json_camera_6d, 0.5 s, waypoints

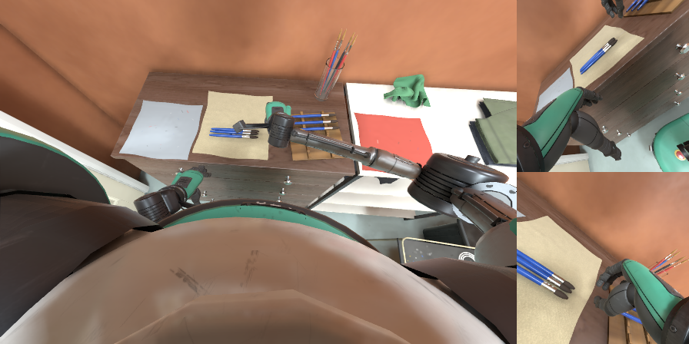R 43 -168 607, 1 16 99, 3 -99 16, 18, tips 15 31 124, 24 63 125, 6 63 125, -10 40 66, -21 39 59. L -184 61 573, 0 38 92, -15 91 -38, 96, tips 15 12 123, 21 -106 124, 4 -106 125, -13 -107 122, -28 -104 102. Base. Head 9 66. Camera 719, 0 -38 -92
{"right": {"position": [0.043, -0.168, 0.607], "rotation": [-0.999, -0.031, 0.017, 0.033, -0.987, 0.159], "gripper": 0.018, "thumb": [0.015, 0.031, 0.124], "index": [0.024, 0.063, 0.125], "middle": [0.006, 0.063, 0.125], "ring": [-0.010, 0.040, 0.066], "little": [-0.021, 0.039, 0.059]}, "left": {"position": [-0.184, 0.061, 0.573], "rotation": [0.989, 0.136, -0.061, -0.150, 0.914, -0.377], "gripper": 0.096, "thumb": [0.015, 0.012, 0.123], "index": [0.021, -0.106, 0.124], "middle": [0.004, -0.106, 0.125], "ring": [-0.013, -0.107, 0.122], "little": [-0.028, -0.104, 0.102]}, "base": [0.000, 0.000, 0.000], "head": [0.150, 1.148]}

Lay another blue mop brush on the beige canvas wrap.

{"right": {"position": [0.197, -0.177, 0.624], "rotation": [-0.998, 0.053, -0.016, -0.055, -0.985, 0.163], "gripper": 0.018, "thumb": [0.015, 0.030, 0.124], "index": [0.024, 0.063, 0.125], "middle": [0.006, 0.063, 0.125], "ring": [-0.010, 0.040, 0.066], "little": [-0.021, 0.039, 0.060]}, "left": {"position": [-0.184, 0.061, 0.573], "rotation": [0.989, 0.137, -0.061, -0.149, 0.914, -0.377], "gripper": 0.096, "thumb": [0.015, 0.012, 0.123], "index": [0.021, -0.106, 0.124], "middle": [0.004, -0.106, 0.125], "ring": [-0.013, -0.107, 0.122], "little": [-0.028, -0.104, 0.102]}, "base": [0.000, 0.000, 0.000], "head": [0.147, 1.147]}
